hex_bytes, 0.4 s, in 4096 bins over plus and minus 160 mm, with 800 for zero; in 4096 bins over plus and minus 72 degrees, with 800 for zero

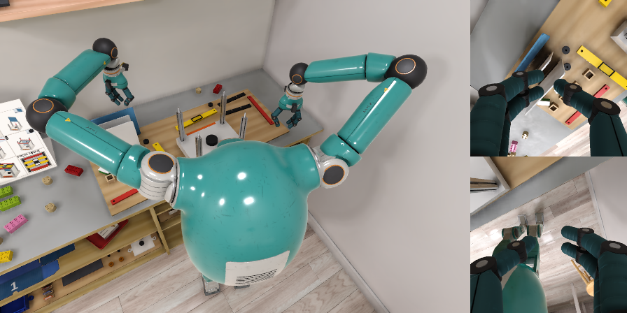R 256 747 749, -1 100 0, 99 1 14, 31, tips 0 -25 145, 12 23 147, -12 23 147. L -391 735 810, -4 100 8, 94 6 -34, 12, tips 0 15 145, 12 -14 147, -12 -13 146. Base. Camera 1001, 6 79 61, 100 -8 0

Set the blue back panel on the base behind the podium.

800800800800800800C218008008008008008008008008006C455799A828806AC9E73800800800800800800800800800800800800
